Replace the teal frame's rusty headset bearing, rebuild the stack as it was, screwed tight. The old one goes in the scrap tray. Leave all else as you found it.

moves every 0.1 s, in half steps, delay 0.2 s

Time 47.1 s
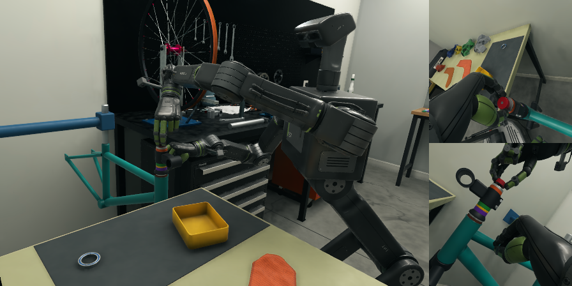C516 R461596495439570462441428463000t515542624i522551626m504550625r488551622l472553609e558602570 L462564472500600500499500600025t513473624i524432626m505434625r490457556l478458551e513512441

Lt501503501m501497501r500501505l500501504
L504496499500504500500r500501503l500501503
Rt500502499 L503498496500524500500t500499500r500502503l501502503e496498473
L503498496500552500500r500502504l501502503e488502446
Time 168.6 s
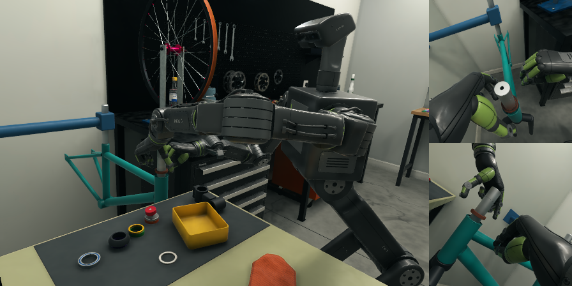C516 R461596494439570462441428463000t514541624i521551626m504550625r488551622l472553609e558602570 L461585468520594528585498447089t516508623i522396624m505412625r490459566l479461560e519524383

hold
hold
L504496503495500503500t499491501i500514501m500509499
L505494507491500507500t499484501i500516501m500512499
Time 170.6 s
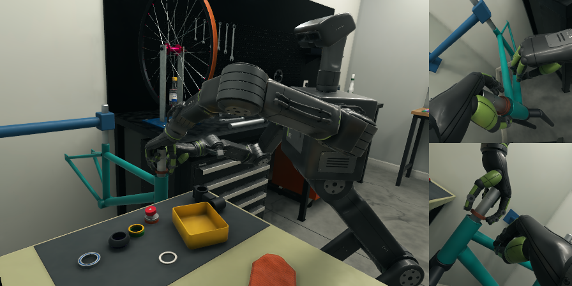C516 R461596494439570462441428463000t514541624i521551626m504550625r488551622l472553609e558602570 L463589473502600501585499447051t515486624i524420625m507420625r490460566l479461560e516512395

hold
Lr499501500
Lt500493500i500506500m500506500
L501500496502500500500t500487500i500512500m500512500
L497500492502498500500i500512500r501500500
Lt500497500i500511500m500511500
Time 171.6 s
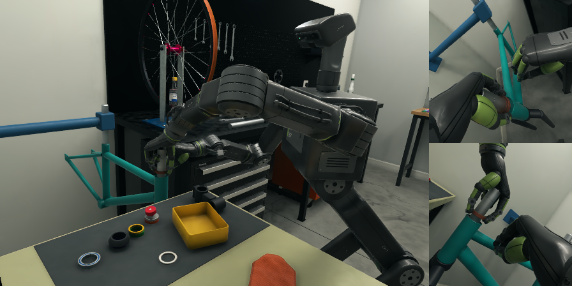C516 R461596495439570462441428463000t514541624i521551626m504550625r488551622l472553609e558602570 L463589473502600502585500447034t516480625i524432625m507429626r490460566l478461559e516513395

Lt502461485i498517495m499519493r500500497l501499498
L499494496500500500500r500500497l501499498
L499490496498500500500r500500497l500500498
L499484496496500501500r500500497l500500498
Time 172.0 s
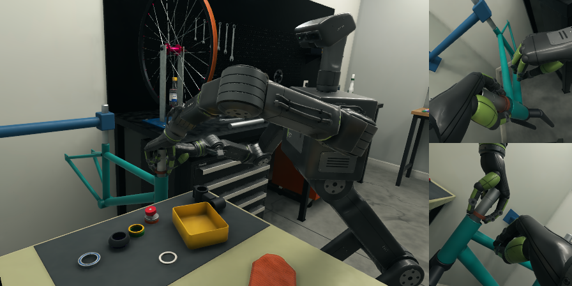C516 R461596495439570462441428463000t514541624i521551626m504550625r488551622l472553609e558602570 L463589473502600502585499447032t517477624i524432625m506429625r490460562l479460556e516513395

L501478496495500503500
L501468496i497518494r500499497l500499498
L499458496
L499452496t501463485m499521491l500499498
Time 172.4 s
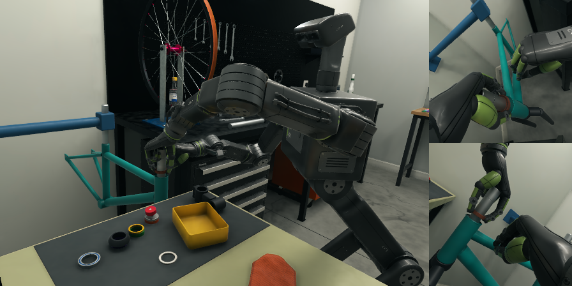C516 R461596495439570462441428463000t514541624i521551626m504550625r488551622l472553609e558602570 L463588472503600499585497447031t517476624i525432625m506428626r490460559l479460553e516511396

L499450496
L499450496t500463485m500521491r499499499l500499499
L499452496
L499454496e510478499
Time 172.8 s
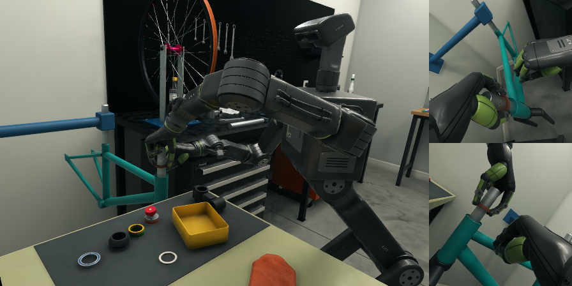C516 R461596495439570462441428463000t514541624i521551626m504550625r488551622l472553609e558602570 L463582472503600499584497447031t517476624i524431625m505428626r490459557l478459551e518508395

L499458496r500498499
L499468496
hold
hold
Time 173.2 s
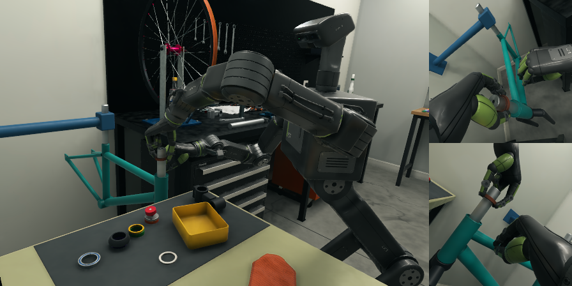C516 R461596495439570462441428463000t514541624i521551626m504550625r488551622l472553609e558602570 L463576473502600499585497447031t515476624i524432625m507428626r490458556l478458551e519505395

hold
L497494495t500480495i498509498m499511497
L497500495t500499500i500501500m500501500
L499502494t500502500i500498500m500498500
Lt500503500i500496500m500496500
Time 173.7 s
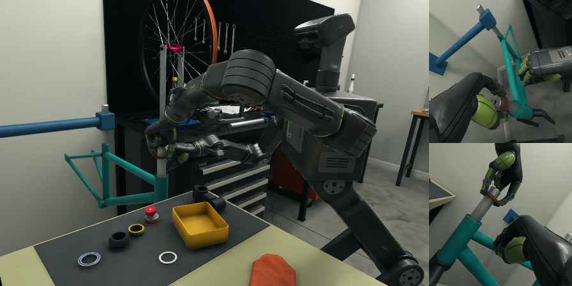C516 R461596495439570462441428463000t514541624i521551626m504550625r488551622l472553609e558602570 L463576473502600499585498447032t515477624i524432625m507428626r490457556l478458551e519506395

Lt500510499i500489500m500490499r500501502l500501501
Li499489500r500503503l500500503
Lt500506500i499493500m500497500r500502506l500501504
Lt499500500i499499500r500501504l501503504
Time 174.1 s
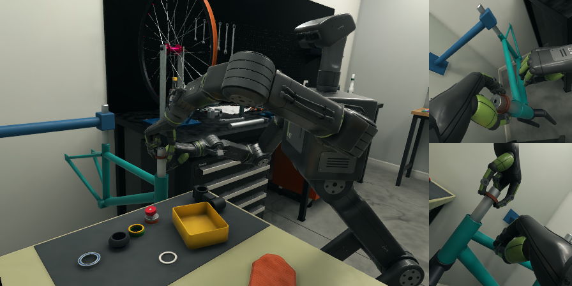C516 R461596494439570462441428463000t514541624i521551626m504550625r488551622l472553609e558602570 L463577472502600499585498447047t515484624i524424625m507421626r490458557l478459552e519506395

Ll501502505
Lt500498500m499501500r500500502
Lr500500502
Lr500500502l500500502
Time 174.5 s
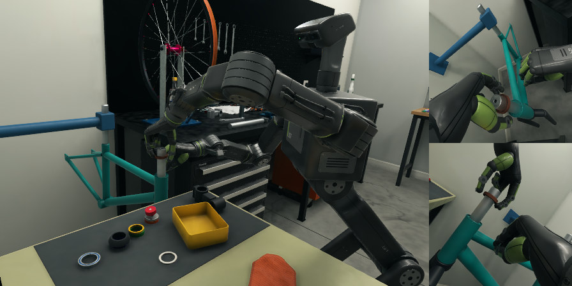C516 R461596494439570462441428463000t514541624i521551626m504550625r488551622l472553609e558602570 L463577472502600499585498447051t515486624i523420625m507420626r490459561l479461557e519506395

Lr500500502
Lr500500502
Lr500500502
hold
hold
L502498498
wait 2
L499496496505498493500t500488500i500512500m500512500
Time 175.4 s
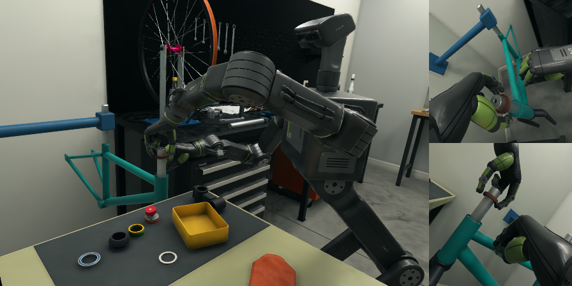C516 R461596494439570462441428463000t514541624i521551626m504550625r488551622l472553609e558602570 L463577472502600499585498447051t515486624i523420625m506420626r490460566l478461560e519506395

L497496495510498485500
Lt500489500i500512500m500513499
L500498498503500496500t500500499i500501500m500502499
L502498498t501485496i499506498m500507497r500500499l501500499
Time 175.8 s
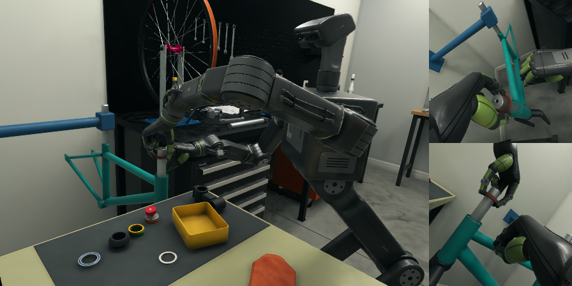C516 R461596494439570462441428463000t514541624i521551626m504550625r488551622l472553609e558602570 L462576472508600504585495447036t515480625i524429626m506429626r490460566l478461560e518509393

Lt503470491i498513496m500513495r500500497l501500497
Lt504461485i498519494m499518492
L502496498r500500497l501500497
L502492498497500504500t504462485i497520494m500520492r500500497l501500497
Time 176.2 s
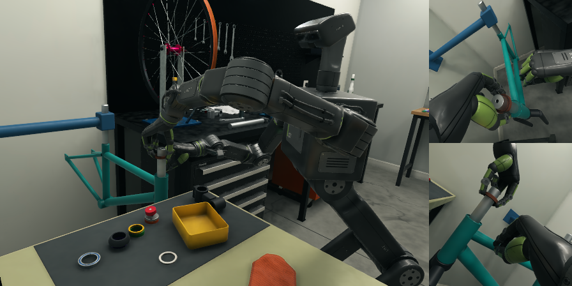C516 R461596494439570462441428463000t514541624i521551626m504550625r488551622l472553609e558602570 L462576472509600504585495448033t515478624i524430625m506429625r490460563l479461557e518509393

L502488500495500507500i497521494
L504484501495500509500r500500497l500500498
L504478501494500511500t503462485r500499497l500500498
L504474501
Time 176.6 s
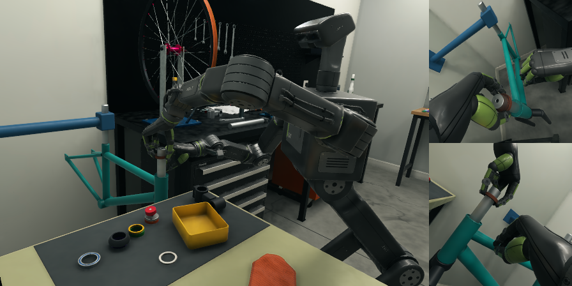C516 R461596494439570462441428463000t514541624i521551626m504550625r488551622l472553609e558602570 L462576471506600501585496448032t516477624i525430626m506430625r490460560l479461555e518508393

L504476501r500499498l500499498
L502476500
L502482500
Lt505462485r499499499l500499499
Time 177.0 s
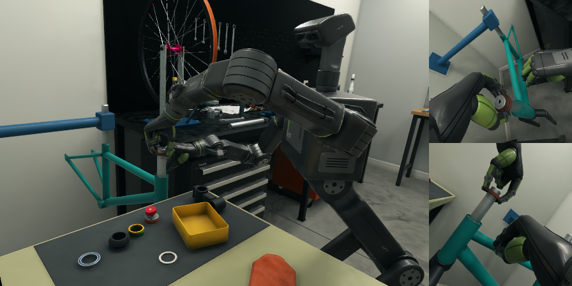C516 R461596494439570462441428463000t514541624i521551626m504550625r488551622l472553609e558602570 L462573471502600499585498448032t515477624i525430626m506430625r490459557l479460552e519505394

hold
hold
L502488498
L502482498
L502478498
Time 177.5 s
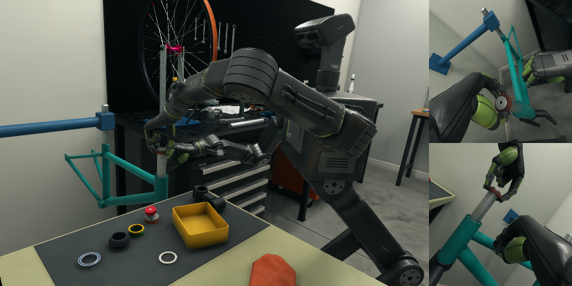C516 R461596494439570462441428463000t514541624i521551626m504550625r488551622l472553609e558602570 L462572471502600499585498448032t515477624i525430626m506430625r490458557l478459551e520505394

L502478498e503488505
L502480498
L504482501
L502490498
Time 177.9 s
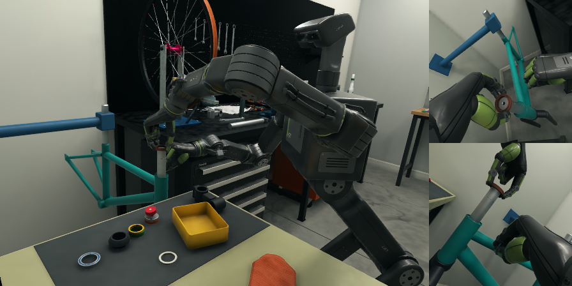C516 R461595494439570462441428463000t514541624i521551626m504550625r488551622l472553609e558602570 L462568471501600500585499448032t515477624i525430626m506430625r490458557l478459551e521502394

hold
hold
L504500499
hold
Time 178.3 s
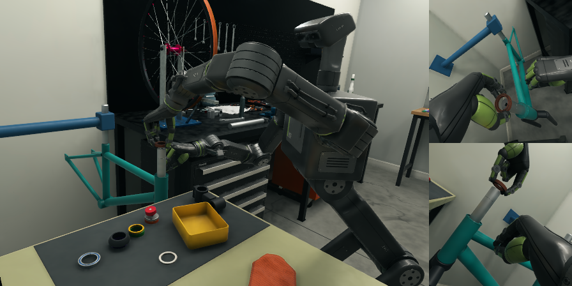C516 R461596494439570462441428463000t514541624i521551626m504550625r488551622l472553609e558602570 L462567471502600500585498448032t515477624i525430626m506430625r490458557l478459551e521502394

Lt506462485i496521493m499519493r500499499l500499499
L502496498t505465487i496520493m499517493
L502488498t505470490i496517495m500515495
L505478495t503473492i496515496m500512496
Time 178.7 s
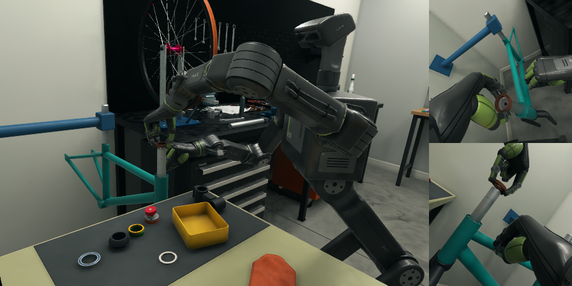C516 R461596494439570462441428463000t514541624i521551626m504550625r488551622l472553609e558602570 L462567471502600499585498448032t516477624i525430626m506430625r490457556l478458551e521502394

L512474484t502476493i497514496m500511497
L521478467t501478494i498513496m500510497
L532492444t501479494m501509497
L543506427t501480495i498512497e540500433
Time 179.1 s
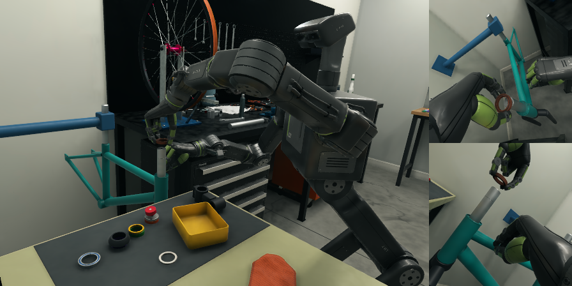C516 R461596495439570462441428463000t514541624i521551626m504550625r488551622l472553609e558602570 L464563468502600499585498448033t517478624i524430626m505430626r490457556l478458551e523501390

L550516416t500481495e549506424
L553516411t500481496m500508498e556516419
L553518409t500481496i498511498e562524418
L553516409e568528423
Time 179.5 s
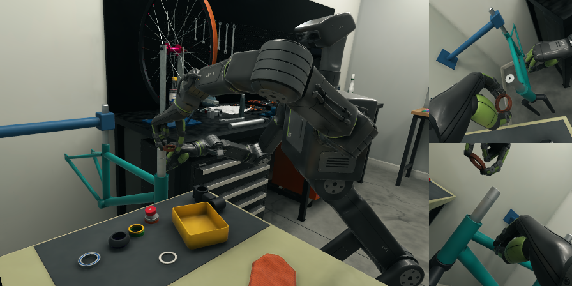C516 R461596494439570462441428463000t514541624i521551626m504550625r488551622l472553609e558602570 L474565451501600500585499448034t516479624i524430625m506430625r490457556l478458551e534502374

L553516411t501482496e573534426
L555518411e578540432
L553518411
L553518411
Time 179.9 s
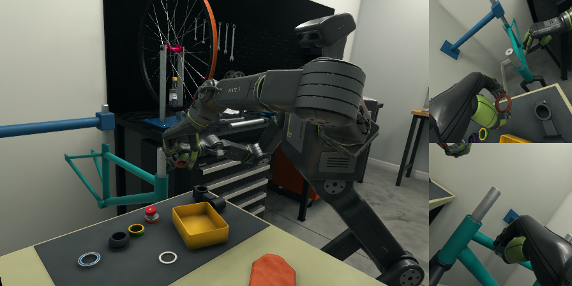C516 R461596494439570462441428463000t514541624i521551626m504550625r488551622l472553609e558602570 L486569431501600500585499448034t516479624i524430626m506430626r490457556l478458551e550510357

L553520413
L550526420
L539546437
L527564455
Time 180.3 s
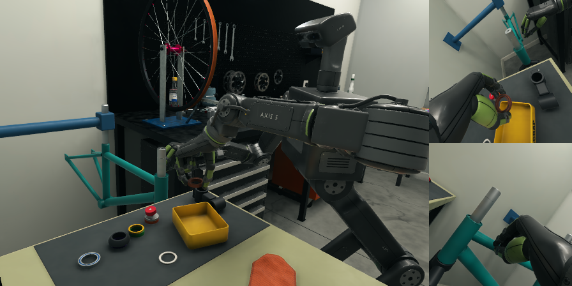C516 R461596494439570462441428463000t514541624i521551626m504550625r488551622l472553609e558602570 L497574412501600500585499448034t516479624i524430626m506430626r490457556l478458551e570524346

L513574478
L503572494
L500556502
L500538502
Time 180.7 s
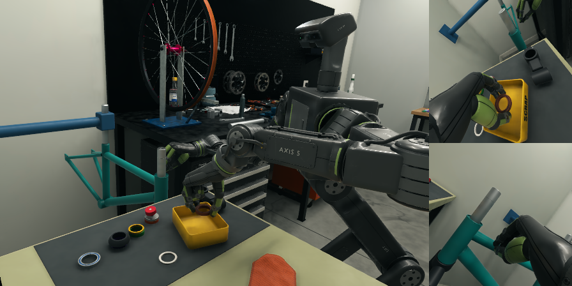C516 R461595494439570462441428463000t514541624i521551626m504550625r488551622l472553609e558602570 L500590406502600500585498448034t516479624i524430626m506430626r490457556l478458551e577531344

L502526502
L502518502
hold
L502504500
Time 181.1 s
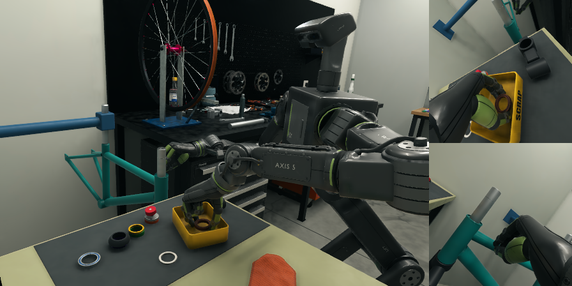C516 R461595494439570462441428463000t514541624i521551626m504550625r488551622l472553609e558602570 L500596406501600500585499448034t516479624i524430626m506430626r490457556l478458551e575532344

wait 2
Lt500491498i499505499m501503499
Lt500501500i500501500m500501500
Lt500502500i500498500m500498500
Lt500503500i500495500m500495500
Lt500505500i500491500m500491500r500501502l500501501
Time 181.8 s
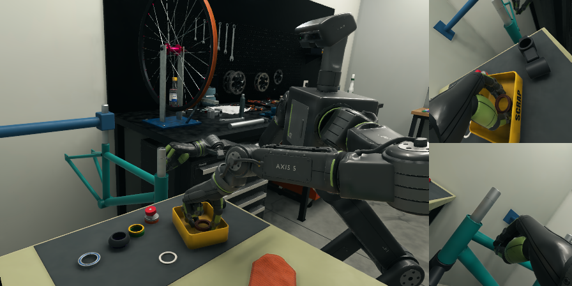C516 R461595494439570462441428463000t514541624i521551626m504550625r488551622l472553609e558602570 L500596406501600500585499448036t515481625i524430626m506430625r490457556l478458551e576532344

Lt500505500i500490500m500490500r500503503l501502505
Lt500505500i500491500m501492500r500502506l500501504
Li500493500m501494500r500501504l501501506
Li500495500l501501504
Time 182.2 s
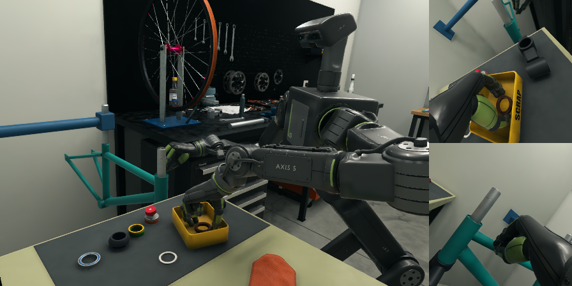C516 R461595494439570462441428463000t514541624i521551626m504550625r488551622l472553609e558602570 L500596406501600500585499448047t515485624i524423625m506422625r490459558l478460553e576532344

Lt499501500m500498501r500500502l501501504
Lt500496500i500500501m500500501r500500505
Lt500489499i500505500m500504500r500500502l501500500
L500498500t501482498i499509500m500507499r500499498l501500497
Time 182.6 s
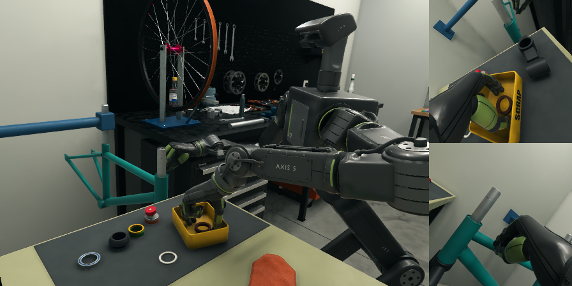C516 R461595494439570462441428463000t514541624i521551626m504550625r488551622l472553609e558602570 L500596406501600500585499448052t515486624i524419625m506419625r490460562l479461558e576532344

L502488500t501483497i499510499m500508498r500500497
L502466500t499507501i501500500m500499501r500500502l500500502
L502440502t499512501i501497500r500500502l500500502
L500430500r500500502
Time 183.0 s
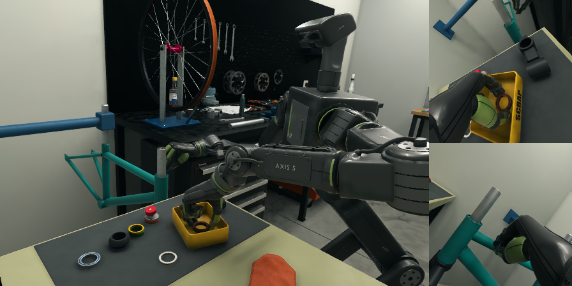C516 R461596494439570462441428463000t514541624i521551626m504550625r488551622l472553609e558602570 L500595406502600500585498448030t516471623i523426625m506425624r490460562l479461556e576532344

L494434497502500498500t500505500i500498500m500499500r500500502l500500501
L481450489509500493500
L465470479516502488500
L461486474518500488500
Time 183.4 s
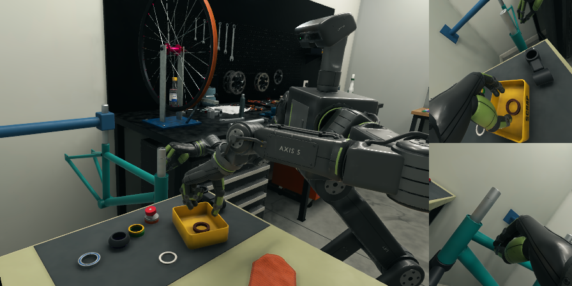C516 R461595494439570462441428463000t514541624i521551626m504550625r488551622l472553609e558602570 L499581405502600501585499448047t515485624i524422625m507422626r490460565l479461559e576530344

L469494479516500490500
L481496489511500495500
L492496497504500499500
hold
